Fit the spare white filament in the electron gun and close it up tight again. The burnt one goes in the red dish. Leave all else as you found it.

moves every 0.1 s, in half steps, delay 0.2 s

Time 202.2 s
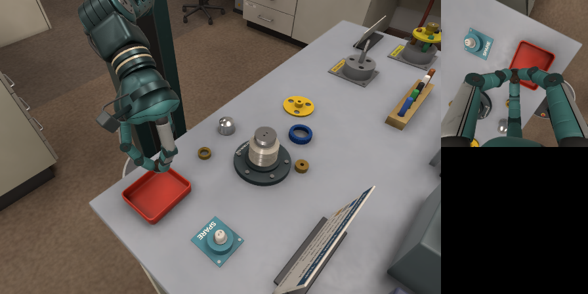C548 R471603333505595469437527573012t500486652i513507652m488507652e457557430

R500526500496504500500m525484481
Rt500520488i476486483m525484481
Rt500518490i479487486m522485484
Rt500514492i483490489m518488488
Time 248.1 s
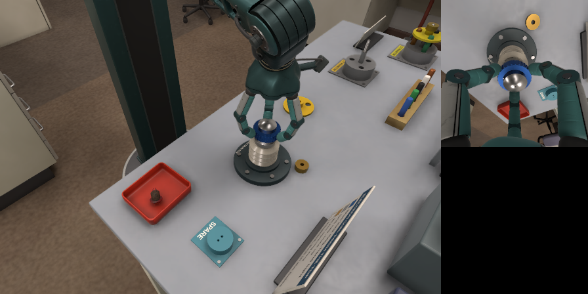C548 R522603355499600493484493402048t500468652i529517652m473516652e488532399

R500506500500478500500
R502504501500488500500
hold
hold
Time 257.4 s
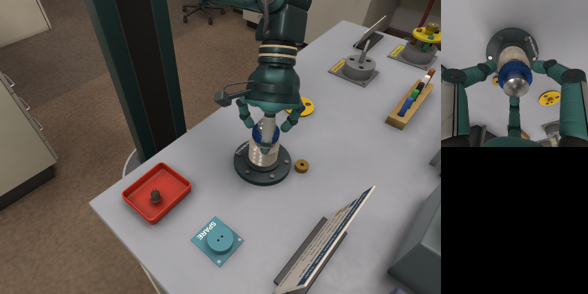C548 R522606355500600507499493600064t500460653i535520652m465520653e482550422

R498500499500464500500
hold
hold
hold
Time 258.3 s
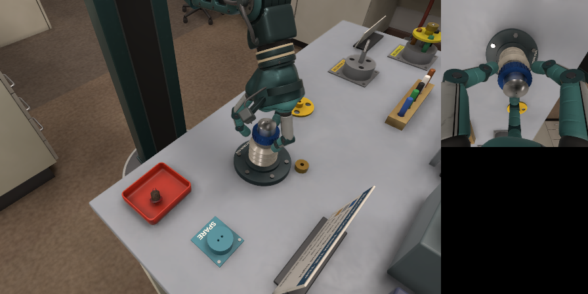C548 R522606355497600507460493591055t500465653i532518652m469518653e480551422

R500500500500506500500t500501499i496498500m501500499
R499500502500524500500t500505498i496498499m505497498
R499502502500546500500t500511496i488493496m513492495
R500500500500574500500t500518494i481489492m521488492
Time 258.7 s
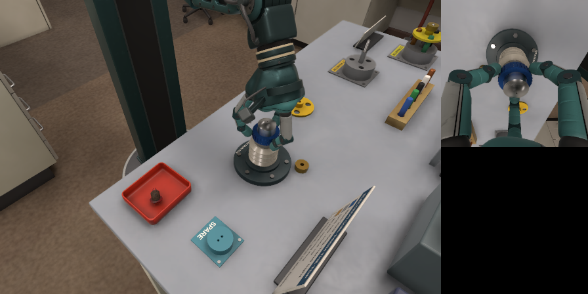C548 R522606355497600507464493593051t500467653i530517653m470517653e480551422

R499500502500598500500t500519493i480488491m521488491
R499500502500610500500
R499500502500612500500
R499498502500612500500
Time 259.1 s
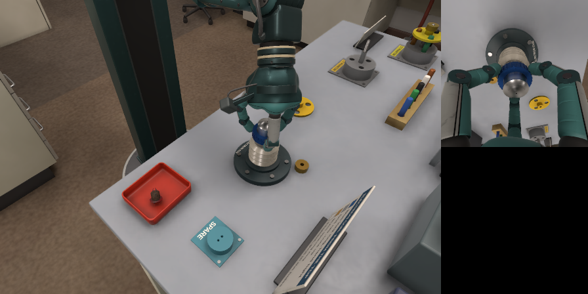C548 R522606355502600507519493598048t500468652i529516652m472516652e485548420

R499498502499612502500
R502500501501612503500
R502498501502612501500
R502498501501610498500
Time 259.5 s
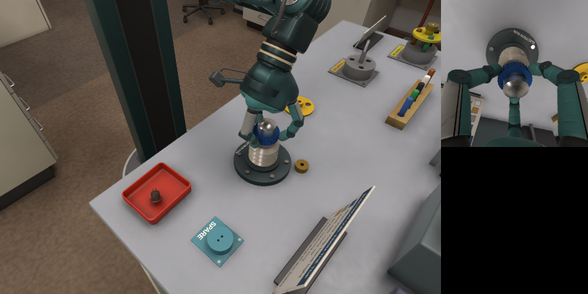C548 R522606355506600504583493555048t500468652i529516652m472516652e493540412

R502498501500610500500
R502498501500612500500
R502498501500612500500
R502498501500612500500
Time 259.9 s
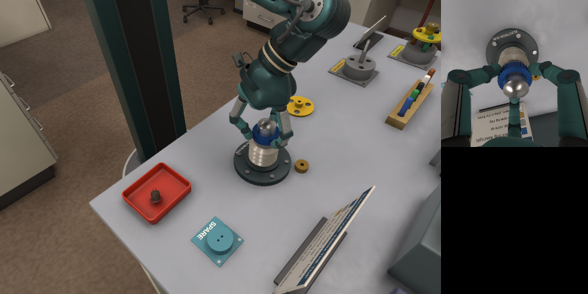C548 R522606355507600499599493489048t500468652i529516652m472516652e496532405

R502498501500610500500
R503498499500612500500
R503498499498612499500
R503498499498612499500
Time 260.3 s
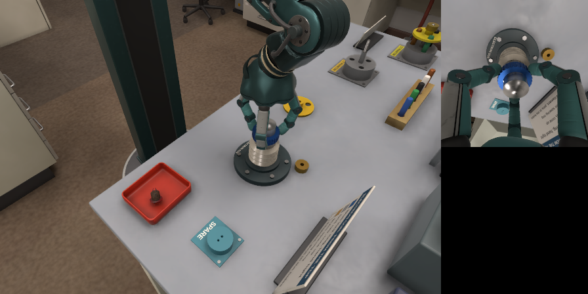C548 R522606355503600494554493416048t500468652i528516652m472516652e496521394

R503498499499610497500
R503500499499612497500
R501500498498612499500i481488492m519488492
R501500498500612500500i481488492m519488492
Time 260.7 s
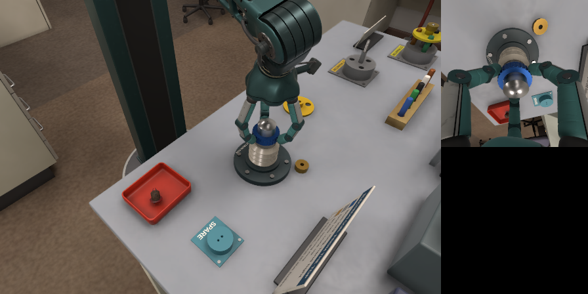C548 R522606355498600493478493403048t500468652i528516652m472516652e488532399

R502500496500612500500i481488492m519488492
R501500498498610499500i481488492m519487492
R501500498498610499500i482488492m520487492
R499500497500612500500i481487492m520487492
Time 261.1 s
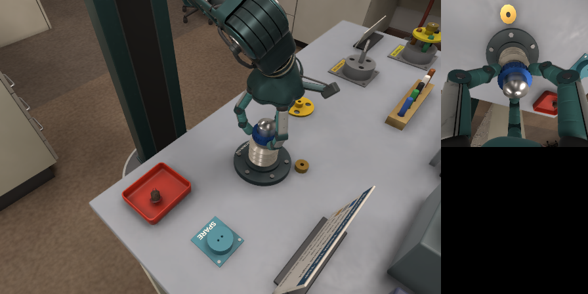C548 R522606355494600497415493448048t500468652i528516652m472516652e481543408

R499500497499612502500i481487492m519487492
R499500497499612502500i481487492m519487491
R498500499497608501500i482487492m520487491
R498500499498590499500i481487492m519487491
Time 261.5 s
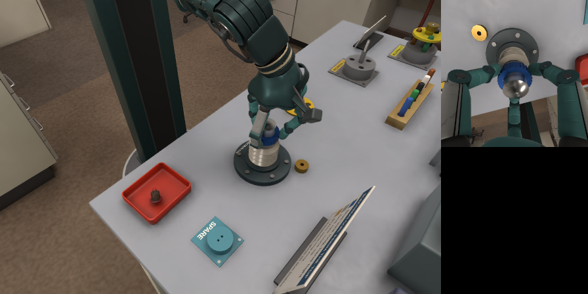C548 R522606355493600502403492524048t500468652i528516652m472516652e478549417

R498500499498566499500i481487492m519487491
R500500500500536500500i481487492m519487491
Ri481487492m519487491
Ri481487492m519487492
